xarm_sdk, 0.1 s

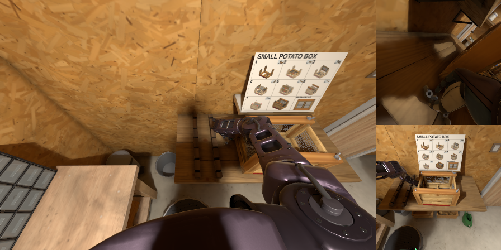R 487 -355 18, 3 2 -100, -1 -100 -2, 9, tips 13 25 105, 13 56 105, 5 36 62, -8 34 56, -18 33 50. Base. Head -11 54. Camera 123 -17 754, 57 -11 -81, -20 -98 0
arm.set_servo_cartesian([487.2, -354.6, 18.2, -179.0, -1.7, -0.4])
arm.set_gripper_position(95)
arm.move_thumb(13.0, 24.7, 104.7)
arm.move_index(13.1, 56.4, 105.3)
arm.move_middle(4.9, 36.2, 62.1)
arm.move_ring(-7.9, 34.1, 55.7)
arm.move_little(-17.5, 32.6, 49.9)
base.move(0.0, 0.0, 0.0)
head.move(-11.4, 54.4)

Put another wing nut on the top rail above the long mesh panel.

arm.set_servo_cartesian([487.3, -354.4, 18.2, -179.1, -1.7, -0.4])
arm.set_gripper_position(35)
arm.move_thumb(13.0, 29.7, 104.7)
arm.move_index(13.1, 52.4, 105.3)
arm.move_middle(4.9, 36.3, 62.3)
arm.move_ring(-7.9, 34.2, 55.9)
arm.move_little(-17.3, 32.5, 49.8)
base.move(-0.1, -0.1, 0.0)
